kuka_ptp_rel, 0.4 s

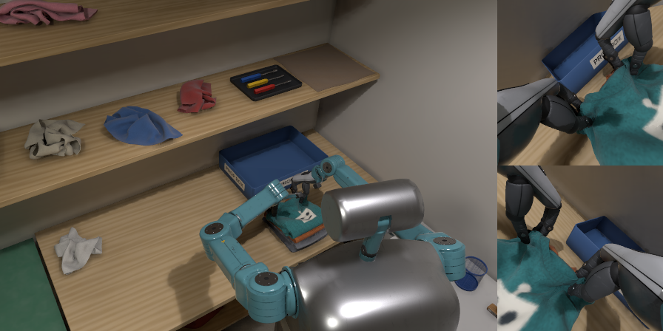R joints 65 10 -41 53 52 -68 -6, 639 -81 87, -14 11 -98, 84 55 -6, 4, tips 16 32 125, 22 50 126, 9 53 126. L joints 74 17 -78 79 40 -72 74, 592 39 85, -6 -15 -99, -99 -11 7, 2, tips 18 -36 125, 22 -55 126, 3 -50 126. Torso joints 333. Base. Camera -502 474 1311, 73 -22 -65, -26 -97 4

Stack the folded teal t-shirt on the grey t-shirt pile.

R: PTP_REL {A1 0.58, A2 -0.52, A3 0.03, A4 -1.35, A5 0.11, A6 0.28, A7 -0.55}
R: GRIP(0.0)
R: SET_thumb({thumb_x -3.1, thumb_y -27.5, thumb_z 13.0})
R: SET_index({index_x 2.8, index_y 26.7, index_z 11.2})
R: SET_middle({middle_x -0.7, middle_y 18.4, middle_z 5.3})
L: PTP_REL {A1 0.16, A2 -0.27, A3 0.13, A4 -0.81, A5 0.22, A6 0.27, A7 -0.50}
L: GRIP(0.0)
L: SET_thumb({thumb_x -1.2, thumb_y 19.8, thumb_z 4.7})
L: SET_index({index_x 0.4, index_y -16.8, index_z 4.0})
L: SET_middle({middle_x -0.8, middle_y -14.5, middle_z 2.8})
